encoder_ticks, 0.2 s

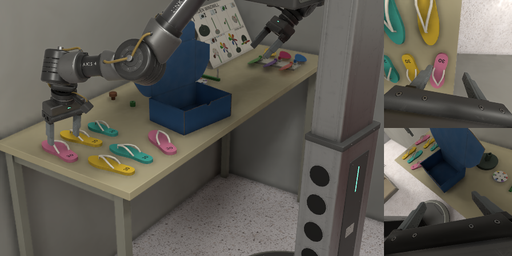R joints -15 36 -2 130 -67 -28 44, 329 -214 220, 37 59 -72, 85 -53 0, 110. L joints 17 31 7 63 -67 -57 -132, 490 498 86, 17 -1 -99, 6 100 0, 73. Torso joints 945. Base. Camera -782 1340 802, 61 -67 -42, -73 -68 1
1880,2459,2030,3522,1282,1731,2552,110,2242,2406,2130,2767,1281,1403,544,73,945,0,0,2048

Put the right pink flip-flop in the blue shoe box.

1881,2458,2029,3523,1281,1729,2554,110,2240,2408,2131,2767,1281,1406,543,73,945,0,0,2021
